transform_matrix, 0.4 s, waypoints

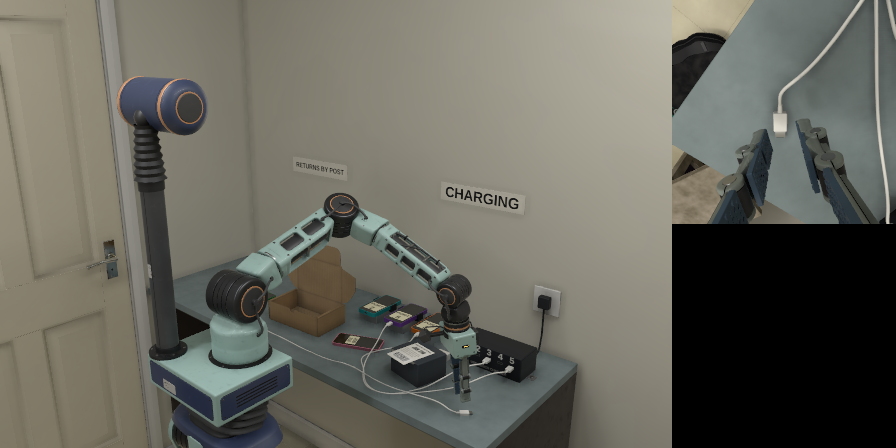R 468 -336 71, 10 -7 -99, 56 83 0, 28. Base. Camera -755 -1059 938, 69 66 -29, 69 -73 -1
matrix: -0.819 0.564 0.103 0.468 0.560 0.825 -0.067 -0.336 -0.123 0.003 -0.992 0.071; gripper: 0.028
base: 0.000 0.000 0.000

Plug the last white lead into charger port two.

matrix: -0.646 0.761 0.059 0.466 0.758 0.649 -0.066 -0.336 -0.089 0.002 -0.996 0.020
